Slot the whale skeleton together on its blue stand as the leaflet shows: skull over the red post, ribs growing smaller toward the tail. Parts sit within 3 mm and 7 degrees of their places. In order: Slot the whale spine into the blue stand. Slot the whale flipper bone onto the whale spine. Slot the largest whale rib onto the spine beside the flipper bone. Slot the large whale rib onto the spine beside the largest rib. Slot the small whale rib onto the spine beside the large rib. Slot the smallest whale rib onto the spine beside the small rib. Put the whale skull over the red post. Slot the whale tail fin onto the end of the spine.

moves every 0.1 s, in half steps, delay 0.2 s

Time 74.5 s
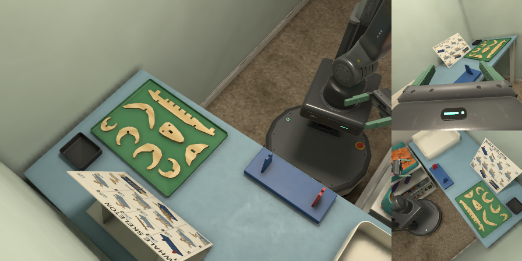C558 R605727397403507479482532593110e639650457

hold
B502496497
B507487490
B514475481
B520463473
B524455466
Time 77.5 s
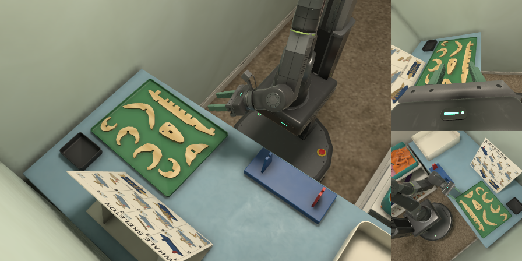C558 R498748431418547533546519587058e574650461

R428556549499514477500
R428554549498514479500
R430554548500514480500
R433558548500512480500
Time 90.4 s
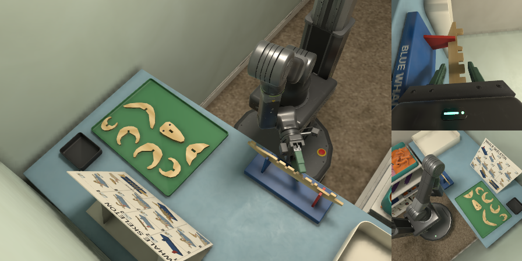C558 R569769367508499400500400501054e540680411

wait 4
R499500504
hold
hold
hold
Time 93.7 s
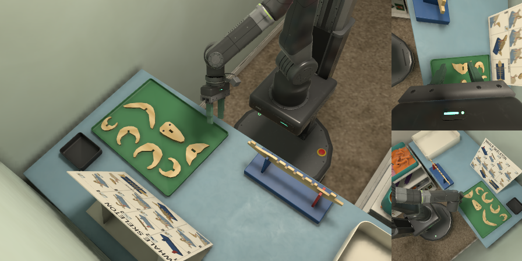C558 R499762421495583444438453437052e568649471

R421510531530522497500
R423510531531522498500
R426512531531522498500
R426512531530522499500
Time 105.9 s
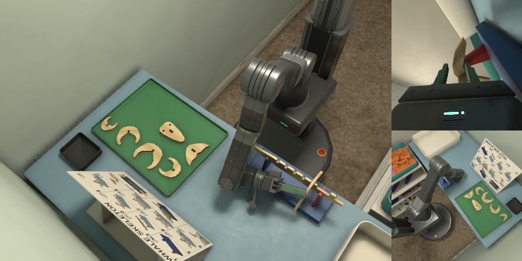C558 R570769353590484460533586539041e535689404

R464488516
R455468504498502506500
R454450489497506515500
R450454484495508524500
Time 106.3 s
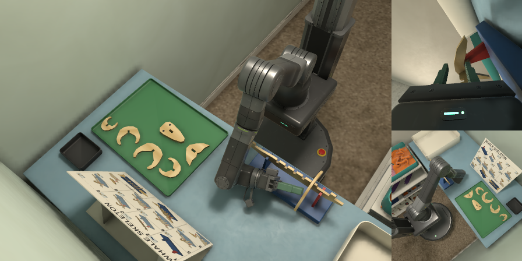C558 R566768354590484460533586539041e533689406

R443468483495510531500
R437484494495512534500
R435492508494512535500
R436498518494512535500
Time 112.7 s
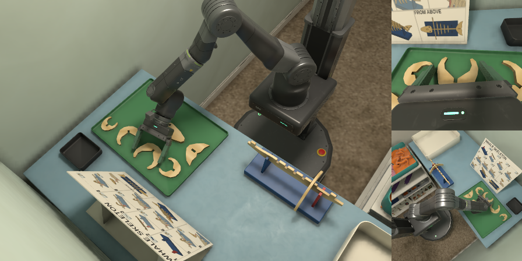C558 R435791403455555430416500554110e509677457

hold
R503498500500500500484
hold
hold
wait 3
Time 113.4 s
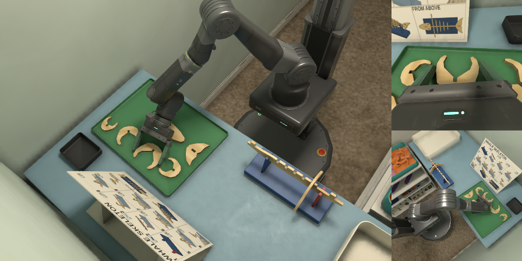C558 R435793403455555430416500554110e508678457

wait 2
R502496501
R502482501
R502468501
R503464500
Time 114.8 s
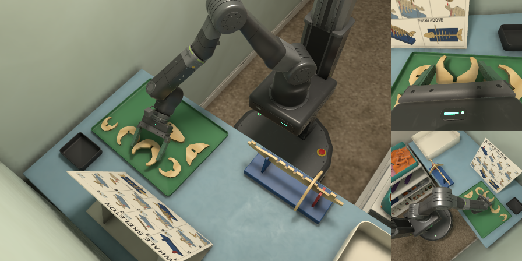C558 R435785403455555430415500553106e513674457

R532462483504478522500
R537464480502474524500
R538464481501472526500
R540466482501472526500
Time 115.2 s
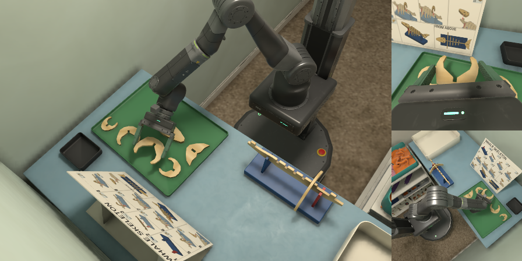C558 R441777400458551425410487541106e518670458

R543468482503474527500
R543468482502474528500
R544472483500474527500
R544472483500474527500
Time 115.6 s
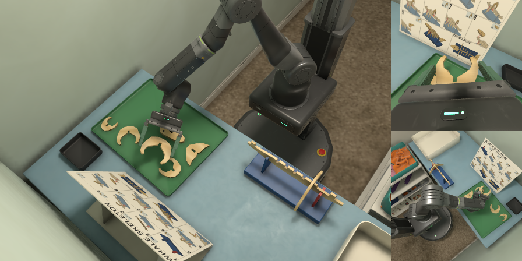C558 R449769395465545418408467522106e522666459

R544474483500474527500
R544474483500474527500
R544474483500474527500
R547476482500474527500
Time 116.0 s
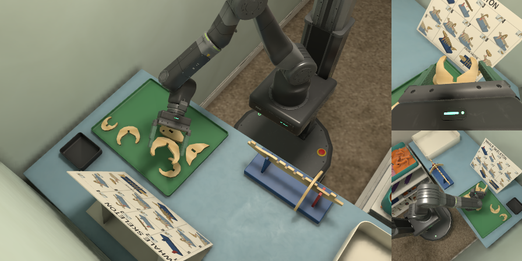C558 R459764392473538412415448504106e526664460

R549478484500474527500
R549478484500474527500
R548480485500476527500
R548480485499476529500
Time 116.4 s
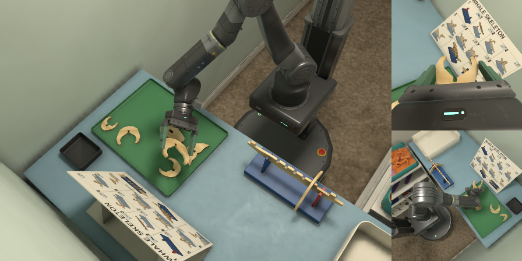C558 R469759388483534407429431488106e530662460

R549478486499474529500
R551480485500474527500
R551482485500476527500
R549482486499476529500
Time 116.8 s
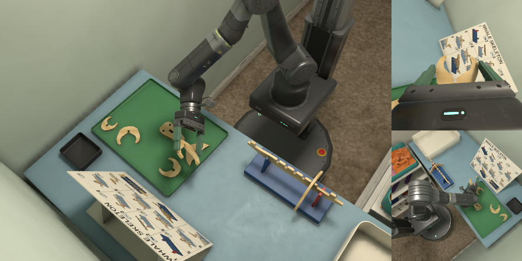C558 R479754384494531405449417476106e535660459

R549482486497474528500
R548484488497474528500
R548484488499476529500
R550484489499476529500
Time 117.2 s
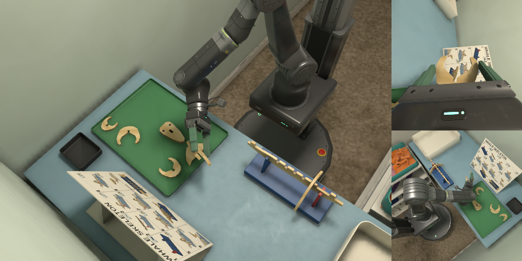C558 R490751381506530405473409470106e539658459

R550486489497476528500
R550486489497476528500
R550486489498474526500
R550486489497474528500
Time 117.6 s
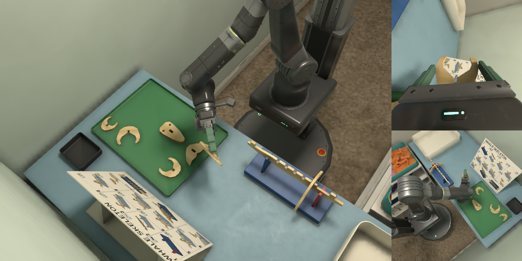C558 R501748378516531406500405469106e544656459

R549488491497476528500
R549488491497476528500
R547488492499474529500
R547490492497476528500
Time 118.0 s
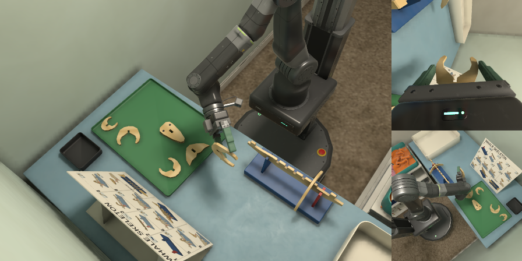C558 R511745376527534410526407473106e550654459

R547490492497476528500
R547490492497474528500
R545490493497474528500
R545492493497476528500
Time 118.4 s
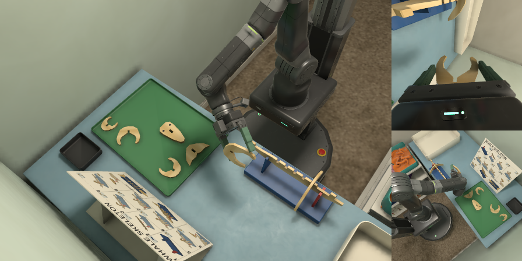C558 R522743374536540415550415481106e556653459

R546494494496476526500
R545494496496474526500
R544494494497474528500
R544496494496476529500
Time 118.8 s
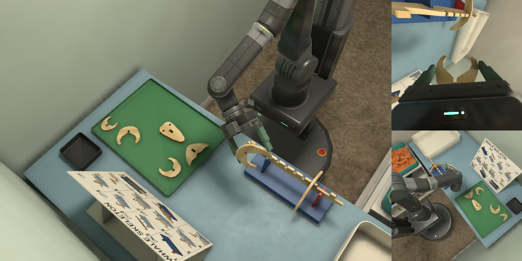C558 R532742372542546422569428495106e562651461

R542498496495476528500
R542498496496476526500
R541500495497476528500
R540502496497474528500
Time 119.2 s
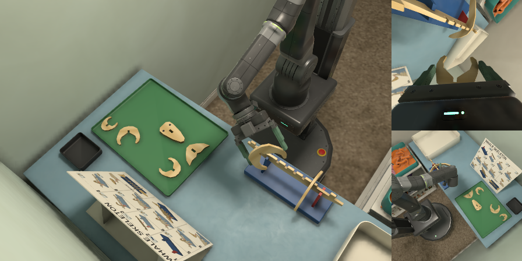C558 R541741371546553429582445512106e567650463

R540504496496474526500
R538504495496476526500
R538508495496476526500
R535512496497476528500
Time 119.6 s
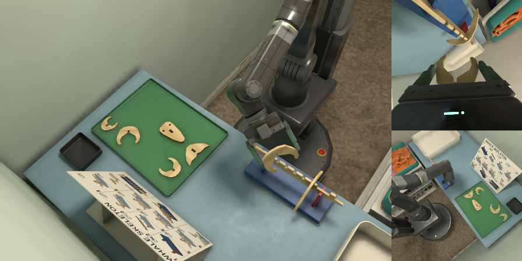C558 R550742370547561436588464530106e571650464

R535514496497474528500
R534518495496474526500
R532524496496476526500
R531530495496476526500
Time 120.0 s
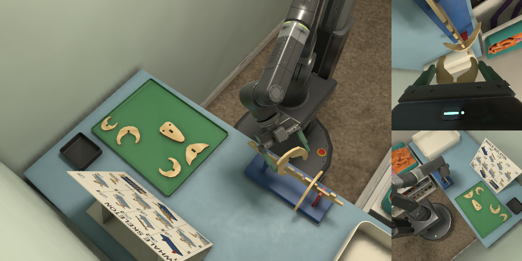C558 R558745369545569444586484549106e574649466

R529536494496474529500
R526548492496474529500
R525556493497476528500
R519560494498480523500
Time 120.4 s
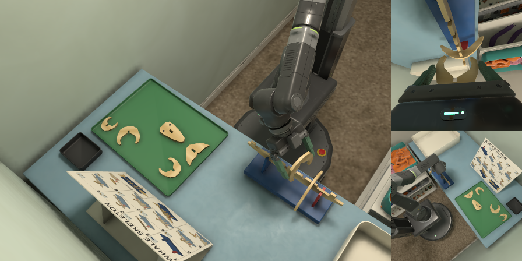C558 R564751367540576449578501563106e575649463

R514560495499484519500
R507552497499490512500
R503538500
R500520503
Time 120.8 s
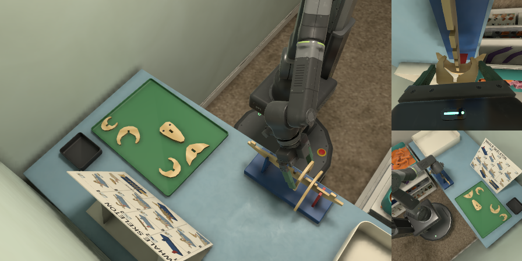C558 R569766365534582454564516575106e575651455

R499506504
hold
hold
hold
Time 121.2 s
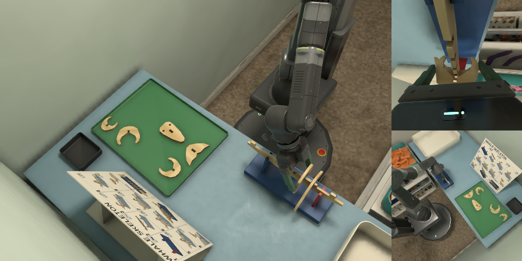C558 R569770366533582454564516575106e574652451

R500498500
R498498499
R497500500
hold
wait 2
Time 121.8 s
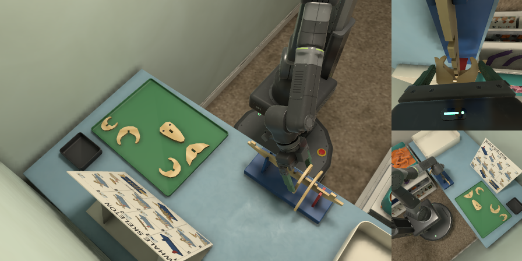C558 R568770365533582454564516575106e574652450

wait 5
R500498503
hold
hold
R499500502
hold
R500502500
R502512501
R503522500500502500500
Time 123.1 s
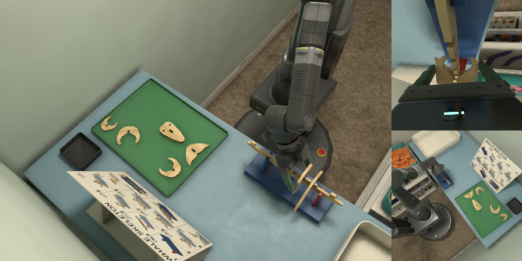C558 R568770366533582454564516575106e574652451

R503524500
R502522501
R499522502
R499520502
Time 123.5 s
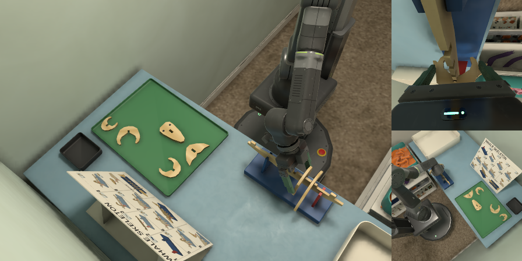C558 R569774365533582454564516575106e573653447

hold
R500502503
hold
hold
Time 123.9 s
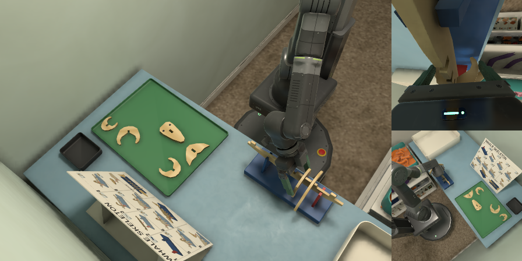C558 R569778365533582454564516575106e572654444

R500500500500500500514
hold
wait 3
R500498503
hold
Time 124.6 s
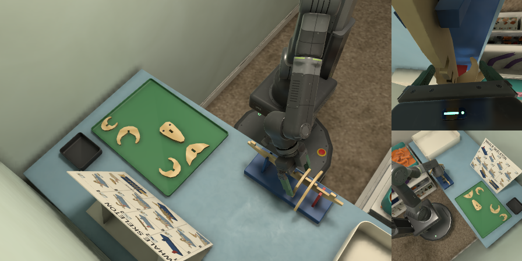C558 R569778365533582454564516575110e572654444

hold
hold
R494480508
R488460516
R485448524499498502500
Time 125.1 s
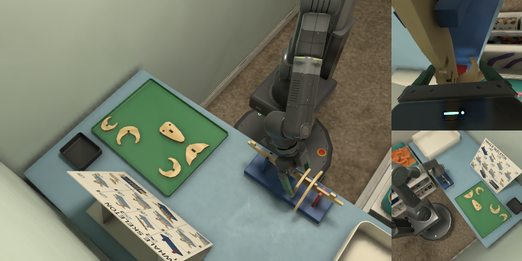C558 R569778365533582454564516575110e572654444

R479446529501498506500
R460454542502494514500
R442468557505490524500
R433478562506488529500
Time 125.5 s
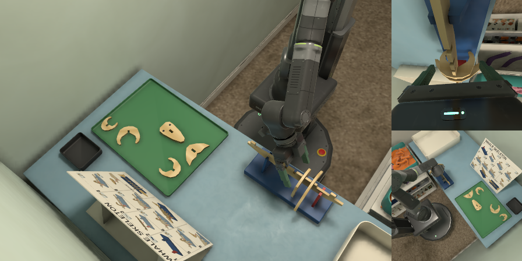C558 R565768370532583454563517575110e574651456

R431484561507486532500
R429490554505486534500
R426496548505488534500
R426502545505488534500
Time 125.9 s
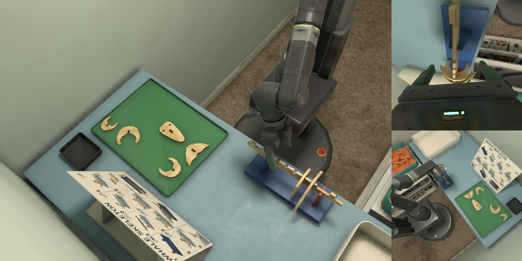C558 R553762382520589459554525581110e577649468

R425504539505488534500
R421506537505488534500
R419508533504488535500
R421510531504486535500
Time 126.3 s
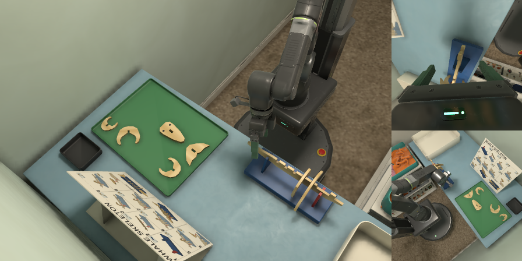C558 R535762393499593464536534587110e578649473

R419510530505486534500
R417510529505486534500
R416510528505486534500
R414510527505486534500
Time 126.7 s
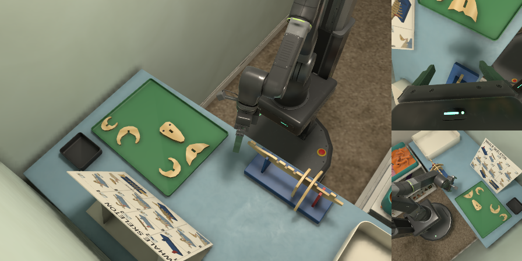C558 R520763400481592466520538590110e577649471

R412508526504484532500
R410508526504482532500
R410506526505482531500
R422506523504482525500
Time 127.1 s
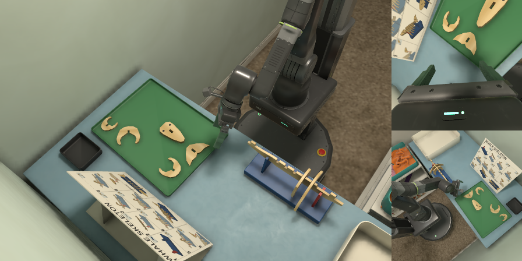C558 R499766406462586466498536593110e572649466

R436502518502484518500
R441500517501486516500
R443500518503486517500
R443500518504486515500
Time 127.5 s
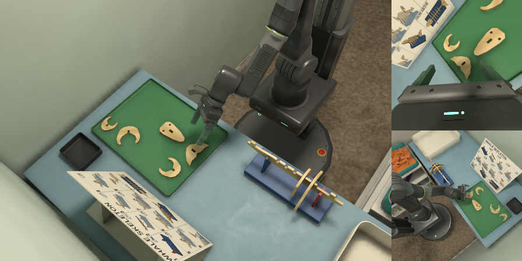C558 R482767411451579462479532593110e562651461

R446500517502486514500
R443500518501484513500
R428500522503480517500
R414504527504474518500
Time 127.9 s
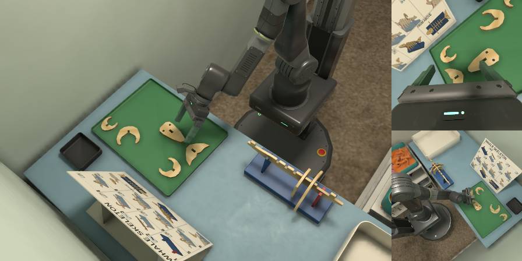C558 R469768415447574458466527590110e553653459

R409506530504472518500
R409508533503472520500
R411510532503470520500
R412512533504470518500
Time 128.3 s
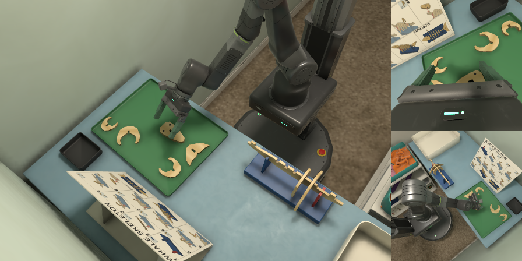C558 R451769420447569450446519582110e537658462

R414516534503470517500
R418520532503472517500
R430524526504476515500
R448528514502482511500
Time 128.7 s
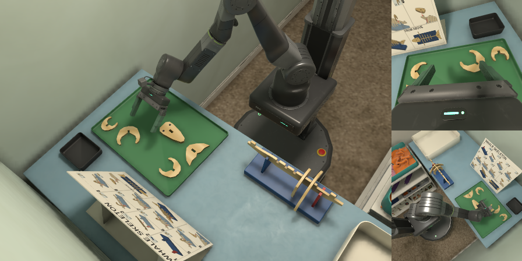C558 R433772426450564441429509570110e519667469

R470530501
R487528493500498503500
R499516494
hold
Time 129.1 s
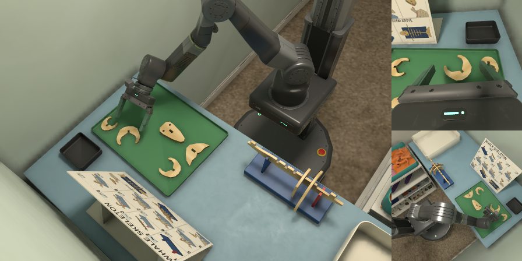C558 R418779431455561434418501557110e506677473

hold
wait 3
R503496500
R504496498
hold
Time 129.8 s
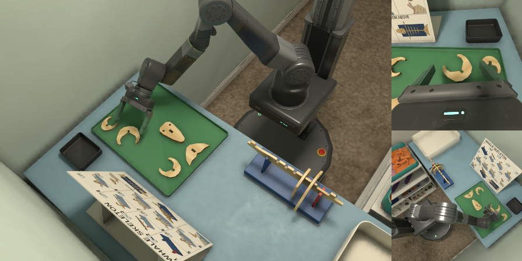C558 R418782430455561435418500557110e505678472

hold
hold
R497514490
R490530480
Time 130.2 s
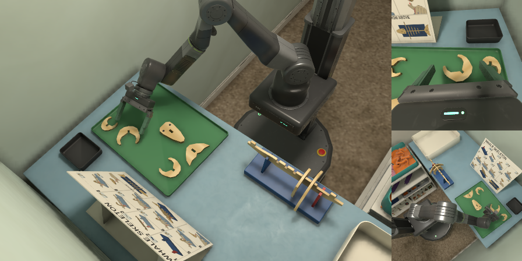C558 R418781430455561435418500557110e505678472

R488538479
R492536487499502502500
R497530493
R502522497
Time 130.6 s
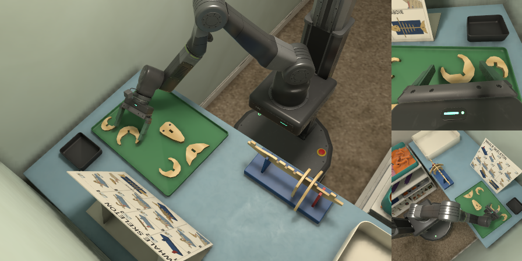C558 R416788426455560435418500557110e501682469

R503510500
hold
R502498501
hold
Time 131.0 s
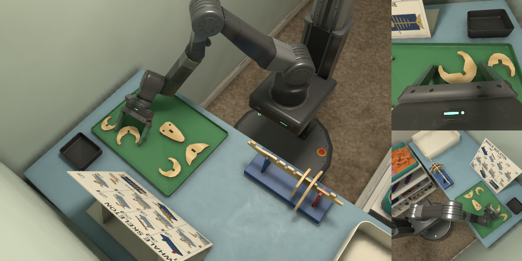C558 R416793426454560435418500558110e498686468

hold
hold
R503498500500500500474
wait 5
R502488501
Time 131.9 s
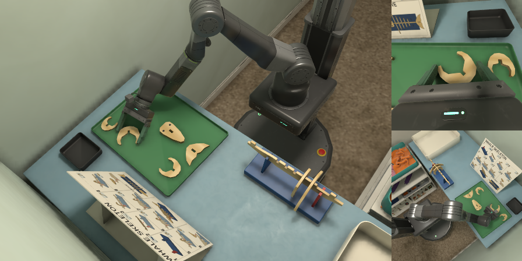C558 R416793426454560435418500558096e498686468

R502474501
R503464500
R503466500
R503474500
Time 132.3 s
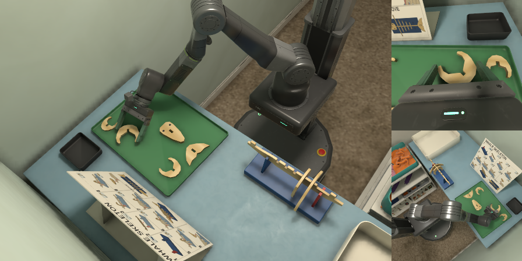C558 R416789426454560435418500558096e499684468

hold
R503496500
hold
hold
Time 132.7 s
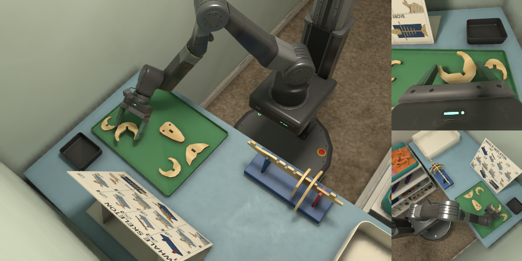C558 R416785426454560435418500558096e502682469

R502472501
R503450500
R513442492500506497500
R524450480499516494500
R535466469500524493500
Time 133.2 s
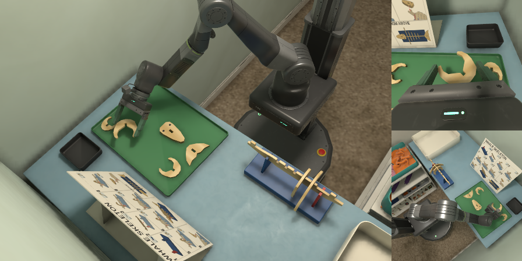C558 R416778425454560435419500558096e505679469

R545482461503530490500
R551492460503532490500
R554494463503532490500
R556496464504532488500
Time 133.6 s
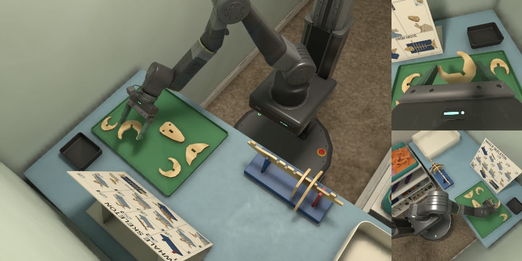C558 R424772418446564445432505573096e516670463

R559496463503532485500
R560498465503532485500
R562498466502530484500
R565498465503530482500
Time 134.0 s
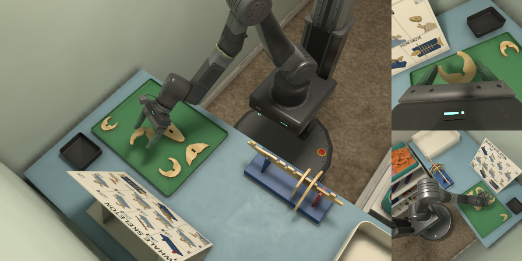C558 R436771410441570460453510588096e528664454

R565496465503530482500
R567496465502528480500
R568494468504526478500
R571492467503524475500
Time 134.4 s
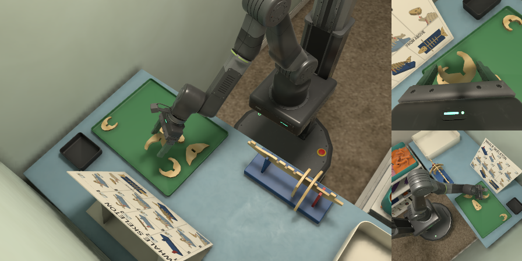C558 R450771402444579475476513596096e539661447

R568488468503524475500
R565486468503524475500
R565486468503522472500
R567484469503522472500
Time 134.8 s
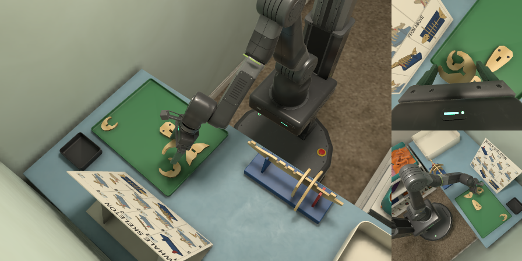C558 R465769395455588487497513599096e548659444

R564480470503522472500
R561478470503522472500
R561478470503522472500
R563478471503520472500
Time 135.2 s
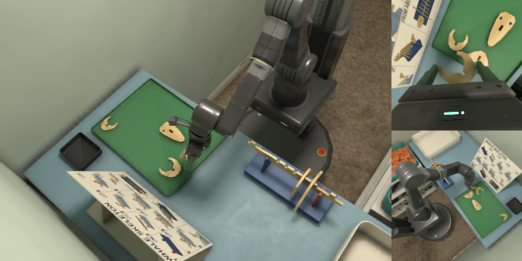C558 R479765388473596495517509598096e553658441

R563476471501520471500
R560474472501520471500
R560474472503520472500
R560476472503520472500
